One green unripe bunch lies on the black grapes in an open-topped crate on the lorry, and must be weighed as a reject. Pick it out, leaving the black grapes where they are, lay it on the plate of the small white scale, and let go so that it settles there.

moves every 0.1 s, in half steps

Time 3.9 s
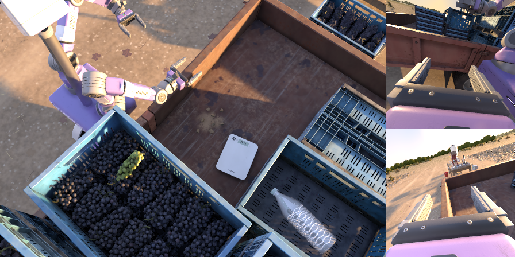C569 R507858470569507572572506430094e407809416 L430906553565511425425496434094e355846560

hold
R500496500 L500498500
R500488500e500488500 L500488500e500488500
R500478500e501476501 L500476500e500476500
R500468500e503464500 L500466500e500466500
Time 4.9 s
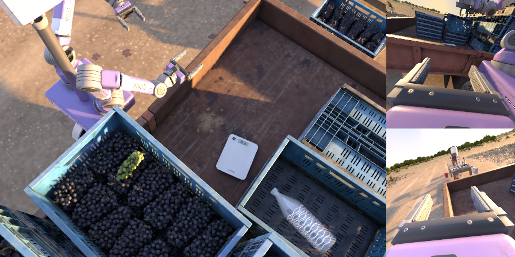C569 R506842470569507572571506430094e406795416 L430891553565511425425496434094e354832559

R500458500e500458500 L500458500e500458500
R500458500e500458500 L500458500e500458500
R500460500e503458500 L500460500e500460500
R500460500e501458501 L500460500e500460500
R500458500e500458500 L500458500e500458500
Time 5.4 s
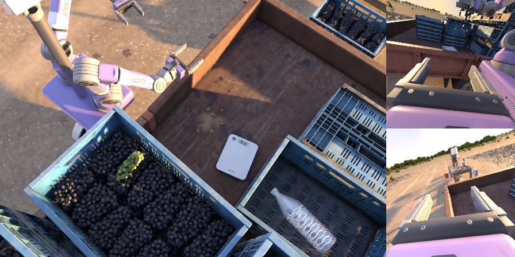C569 R507831470569507572571506430094e406784416 L430879553565511425425496434094e354820559

R500458500e500458500 L500458500e500458500
R500458500e500458500 L500458500e500458500
R500460500e500458500 L500460500e500460500
R500460500e501458499 L500460500e500460500
R500460500e503458500 L500460500e501460501
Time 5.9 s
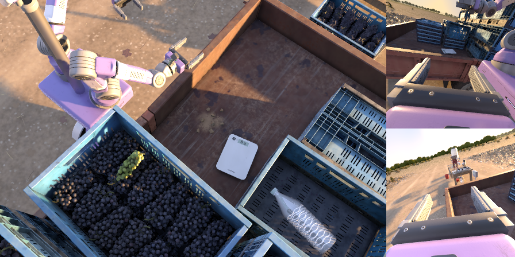C569 R507819470569507572571506430094e406772416 L430867553565511425425496434094e354809559

R500460500e501458501 L500460500e500458500
R500460500e500458500 L500458500e500458500
R500460500e500458500 L500460500e500460500
R500466500e506458500 L500466500e503464503
R500478500e510464501 L500478500e503474506
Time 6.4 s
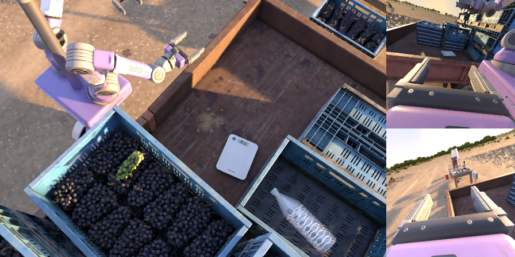C569 R506809470569507572571506430094e406761416 L430858553565511425425496434094e354798560

R500490500 L500490500
hold
hold
hold
hold
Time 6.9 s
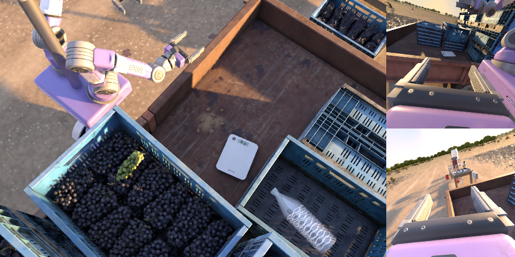C569 R506808470569507572571506430094e407759416 L430856553565511425425496434094e354797560

R499486496499508504500
R497472492494518509500
R493460485493526513500
R493456479493532516500
R494454472492534517500
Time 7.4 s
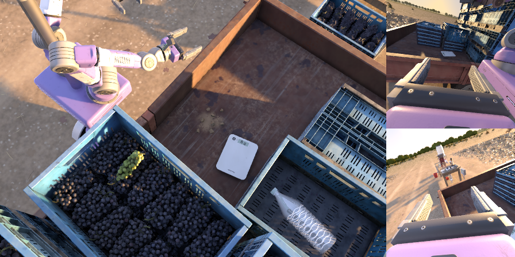C569 R505801467580517558557508419094e392761416 L430856553565511425425496434094e354797560

R495454468493534516500
R494454463495534514500
R494454458495536514500
R492454448497536514500
R492456442499536513500
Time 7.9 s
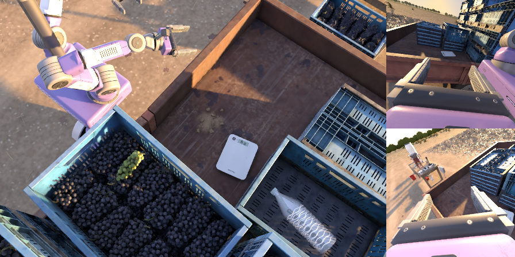C569 R503788457591530529527510404094e384767405 L430856553565511425425496434094e354797560

R491458438499538513500
R488458435497538511500
R486458428499536510500
R486458420500536508500e483496523
R485460413500538508500
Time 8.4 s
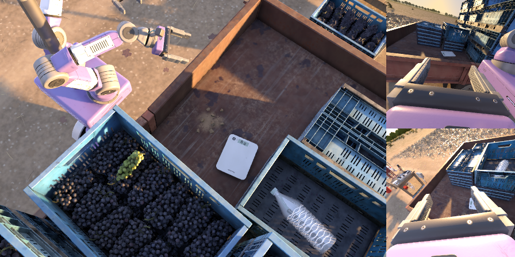C569 R500775435591540495489511401094e380768406 L430856553565511425425496434094e354796560

R479460410499538507500
R475460408499538504500
R472460403499538504500
R467460399499538504500
R463460400499538504500
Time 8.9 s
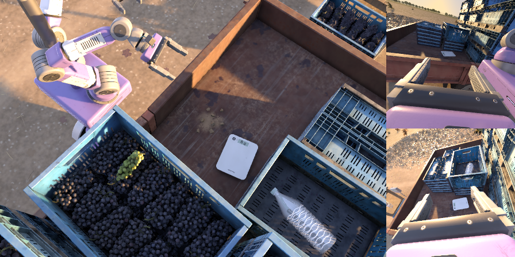C569 R493766412583544467459510409094e377767412 L430856553565511425425496434094e354796560

R458460403500540503500
R453462405501540504500
R448464407501538504500e499492530
R444464409501538504500
R438464415501538504500
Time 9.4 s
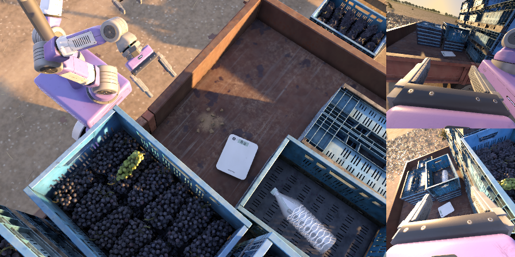C569 R477754385562548438427508433094e376765419 L430856553565511425425496434094e354796560

R435466420501538504500
R431468425501538504500
R425470428504538504500
R423470433506538503500
R421472437506538503500e516490521
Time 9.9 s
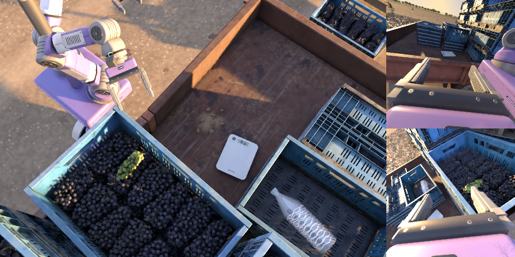C569 R458746365536553423408508462094e380763423 L430856553565511425425496434094e354796560

R423478445506534503500e517490520
R430482454504530501500
R446486467503524503500
R461490477501518501500
R481496488
